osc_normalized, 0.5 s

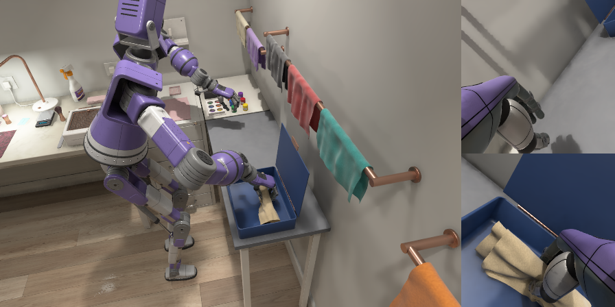R 450 -272 755, 0 -9 -100, 100 -3 0, 6, tips 15 36 123, 20 57 125, 4 58 125, -13 63 121. L 406 261 842, 26 -1 -97, -88 42 -24, 23, tips 15 -28 124, 21 -66 125, 4 -66 125, -13 -67 122. Base. Camera 232 -1137 1757, 8 75 -65, 99 -16 -6

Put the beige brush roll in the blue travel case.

[0.028, -0.002, -0.008, 0.018, -0.023, 0.000, -0.05, 0.000, -0.124, -0.001, 0.006, 0.114, 0.002, 0.000, 0.110, -0.001, 0.000, 0.079, 0.002, 0.000, 0.000, 0.000, 0.000, 0.000, 0.000, 0.50, 0.000, 0.000, 0.000, 0.000, 0.000, 0.000, 0.000, 0.000, 0.000, 0.000, 0.000, 0.000, 0.000, 0.000, 0.000]
